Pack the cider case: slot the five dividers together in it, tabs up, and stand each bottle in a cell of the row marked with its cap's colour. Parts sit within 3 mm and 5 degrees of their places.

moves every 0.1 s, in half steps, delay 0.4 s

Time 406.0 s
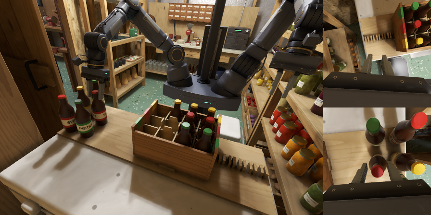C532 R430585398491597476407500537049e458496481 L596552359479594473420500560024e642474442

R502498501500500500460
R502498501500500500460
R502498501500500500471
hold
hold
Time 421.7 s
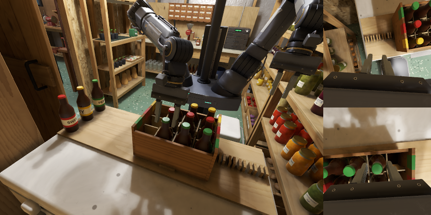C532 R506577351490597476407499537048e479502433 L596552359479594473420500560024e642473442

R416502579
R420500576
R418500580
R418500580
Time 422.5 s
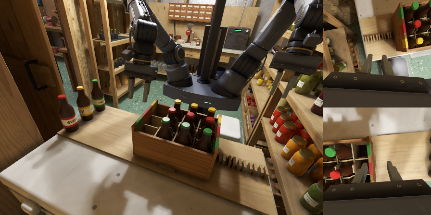C532 R478570376490596476407499537048e468491463 L596552359479594473420499560024e642474442

R416498579e517484560
R418500580e517486551
R418500580e516488546
R419502578e513492537
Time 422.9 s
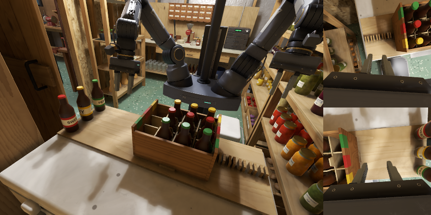C532 R461571392491597476407500536048e468487479 L596552359479594473420500560024e642474442

R419502578e511496534
R418502580
R423500576
R427500572
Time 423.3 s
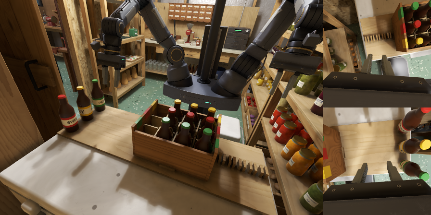C532 R444571408491597476407500536048e471484491 L596552359479594473420500560024e642474442

R442500557
R463500537
R485498519
hold
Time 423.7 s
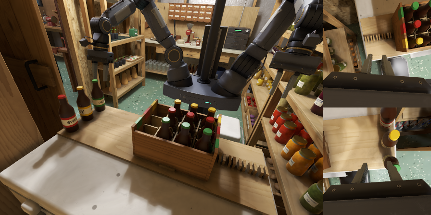C532 R427572423491597476407500536048e473484497 L596552359479594473420500560024e642474442

hold
hold
hold
hold
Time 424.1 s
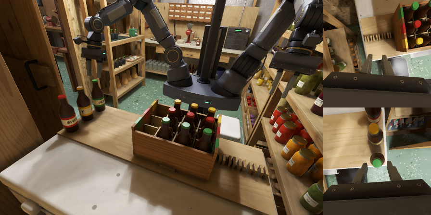C532 R418572431491597476407500536048e472484499 L596552359479594473420500560024e642474442

hold
R504498500
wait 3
R499510493
R497524485
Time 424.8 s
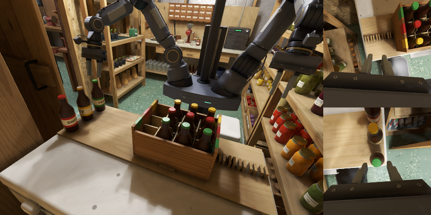C532 R418572431491597476407500536048e472484499 L596552359479594473420500560024e642474442

R498544487
R498556495
R502552501
R503534499e480516503
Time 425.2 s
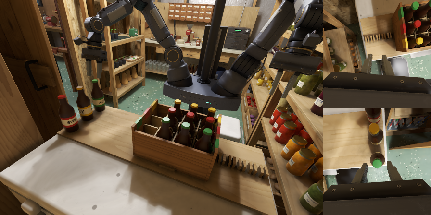C532 R418573430491597476407500537048e471485499 L596552359479594473420500560024e642474442

R503516502
hold
hold
R502498501500500500460
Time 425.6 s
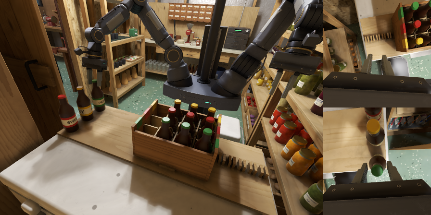C532 R418584428491597476407500536048e466489497 L596552359479594473420500560024e642474442

R502498501500500500460
R502498501500500500460
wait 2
R501498503500500500466
hold
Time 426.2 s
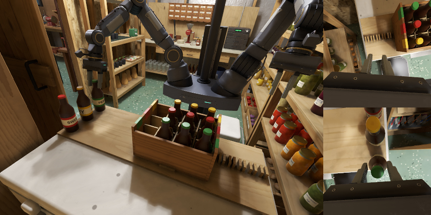C532 R418585428491597476407500536048e464490498 L596552359479594473420500560024e642473442

hold
hold
hold
hold
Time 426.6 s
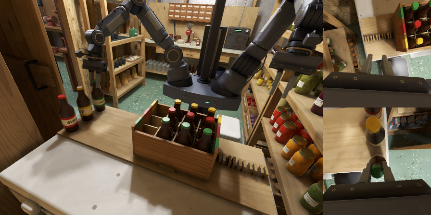C532 R418585428491597476407500536026e464490498 L596552359479594473420500560024e642473442

hold
R503484502
R504464500
R509430492
R519406483
R534398469
R549406454
R560428442
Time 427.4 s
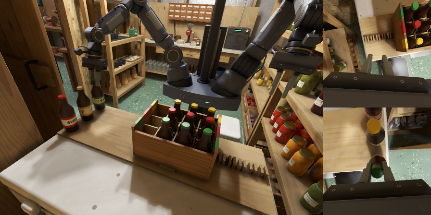C532 R418581428491597476407500537026e465489498 L596552359479594473420500560024e642473442

R569442431
R574458427
R577466424e488506477
R579472425
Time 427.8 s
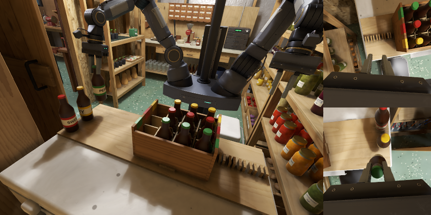C532 R426563421491597477407500537026e473483496 L596552359479594473420500560024e642473442

R579470425
R577470424
R577470424
R577472424
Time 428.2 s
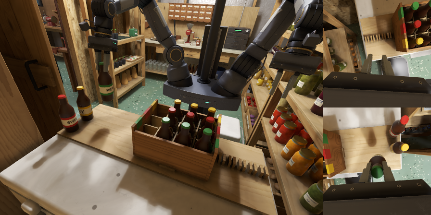C532 R441555406491597477407500537026e474482492 L596552359479594473420500560024e642473442

R580470424
R580470424
R580470424e494522421
R576476426
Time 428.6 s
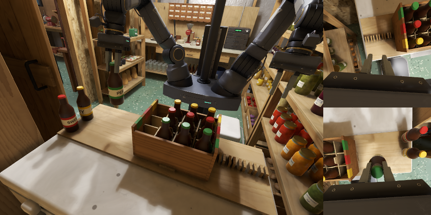C532 R456550390490597477407500537026e471484483 L596552359479594473420500560024e642473442

R577482424
R577492424
R573498431
R557500447
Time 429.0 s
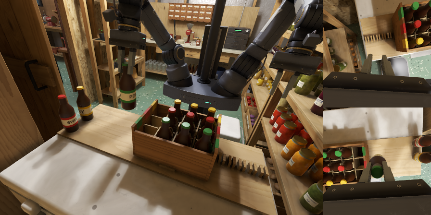C532 R472545374490597477407500537026e469488468 L596552359479594473420500560024e642473442

R537500468
R516498488
R505496498
hold
